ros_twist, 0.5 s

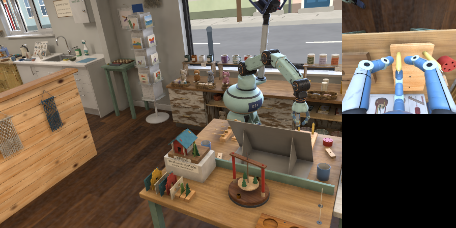R 628 -173 88, 0 0 -100, 100 -7 0, 28, tips 0 -22 146, 19 11 147, -19 11 147. Base. Camera 1685 -1500 987, -83 37 -42, 46 87 -14

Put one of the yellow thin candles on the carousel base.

twist: {linear: {x: 0.000, y: 0.000, z: -0.014}, angular: {x: 0.00, y: 0.00, z: 0.00}}
gripper: {position: 0.020}
thumb: {thumb_x: 0.000, thumb_y: 0.012, thumb_z: -0.001}
index: {index_x: -0.011, index_y: -0.006, index_z: 0.000}
middle: {middle_x: 0.010, middle_y: -0.006, middle_z: 0.000}
cmd_vel: {linear: {x: 0.000, y: 0.000}, angular: {z: 0.000}}
